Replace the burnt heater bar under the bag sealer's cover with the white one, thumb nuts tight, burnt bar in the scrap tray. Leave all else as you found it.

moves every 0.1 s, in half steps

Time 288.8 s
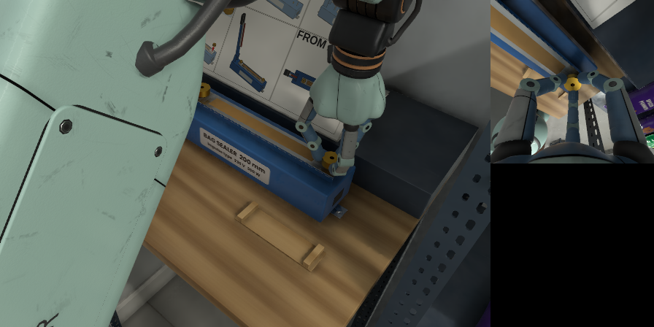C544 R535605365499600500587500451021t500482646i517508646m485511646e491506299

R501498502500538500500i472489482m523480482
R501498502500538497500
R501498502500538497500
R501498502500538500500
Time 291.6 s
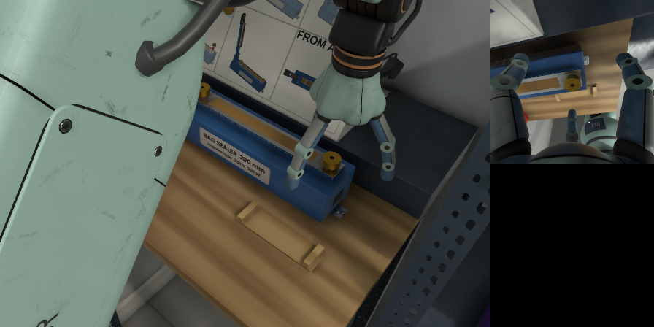C544 R535605365500600500516500401142t500420647i570540647m430540647e491506299

hold
Rt500499500
hold
hold
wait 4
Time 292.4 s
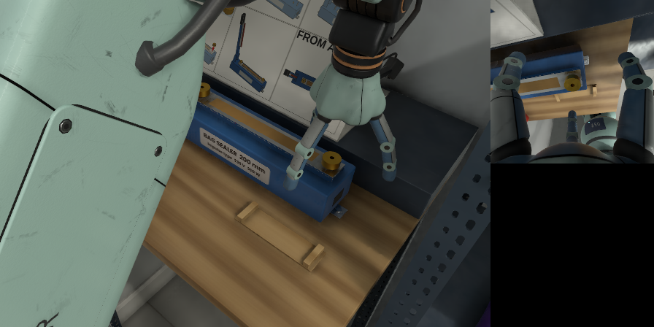C544 R535605365500600500516500401142t500418647i571541647m429541647e491506299

R500496500
R500480500
R500464497502500499500
R493450485510500494500
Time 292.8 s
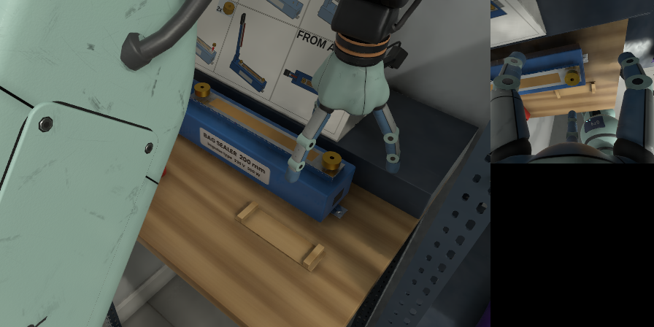C544 R535600365501600502516502401142t500418647i571541647m429541647e491505298

R482440470519500489500
R475438458527500485500
R472442452530500482500
R472444452531500481500
